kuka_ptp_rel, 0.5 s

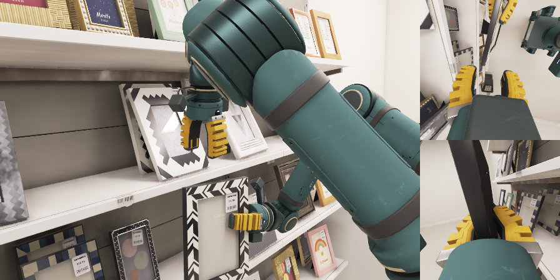R joints 12 48 0 106 83 84 25, 555 -58 1076, 15 97 19, 99 -14 -4, 7. L joints 12 32 56 86 -44 82 -46, 545 43 1258, 15 -9 -99, -99 7 -15, 47. Torso joints 146. Camera 51 633 1376, 62 -77 -13, -78 -63 -2

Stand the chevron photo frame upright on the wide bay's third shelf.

R: PTP_REL {A1 9.87, A2 1.51, A3 -3.83, A4 3.25, A5 7.53, A6 2.82, A7 1.07}
R: GRIP(6.5)
L: PTP_REL {A1 9.37, A2 -5.23, A3 5.36, A4 9.66, A5 -0.56, A6 -18.45, A7 -4.67}
L: GRIP(46.0)
